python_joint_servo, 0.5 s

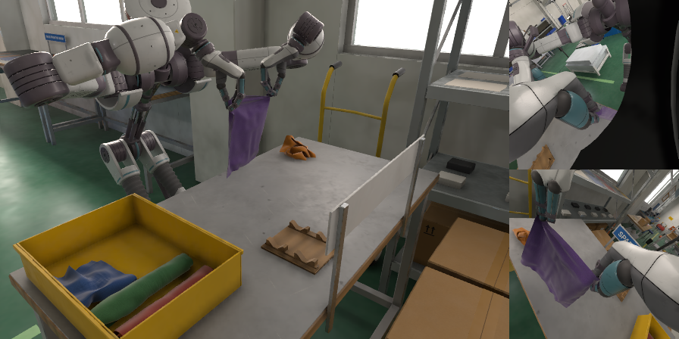R joints 137 53 -80 129 84 -77 50, 585 -84 1153, -1 -1 -100, 87 49 -1, 0, tips 18 54 152, 31 64 155, 4 65 157. L joints 127 50 -74 104 135 -95 -66, 582 155 1154, 0 0 -100, 64 77 -1, 0, tips 19 -51 153, 29 -65 156, 6 -57 152. Torso joints 385. Base. Camera 1386 -961 1465, -56 71 -42, 78 62 1
right.servo_j([2.384, 0.931, -1.391, 2.259, 1.474, -1.351, 0.869])
right.gripper.move(0.000)
right.move_thumb(0.018, 0.054, 0.152)
right.move_index(0.031, 0.064, 0.155)
right.move_middle(0.004, 0.065, 0.157)
left.servo_j([2.208, 0.876, -1.290, 1.822, 2.350, -1.665, -1.148])
left.gripper.move(0.000)
left.move_thumb(0.019, -0.051, 0.153)
left.move_index(0.029, -0.065, 0.156)
left.move_middle(0.006, -0.057, 0.152)
torso.move(0.385)
base.move(0.000, 0.000, 0.000)

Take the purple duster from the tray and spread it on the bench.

right.servo_j([2.369, 0.940, -1.399, 2.272, 1.455, -1.337, 0.876])
right.move_thumb(0.025, 0.082, 0.140)
right.move_index(0.029, 0.046, 0.146)
right.move_middle(0.006, 0.051, 0.150)
left.servo_j([2.212, 0.884, -1.319, 1.832, 2.345, -1.650, -1.165])
left.move_thumb(0.025, -0.080, 0.140)
left.move_index(0.028, -0.041, 0.146)
left.move_middle(0.007, -0.051, 0.149)
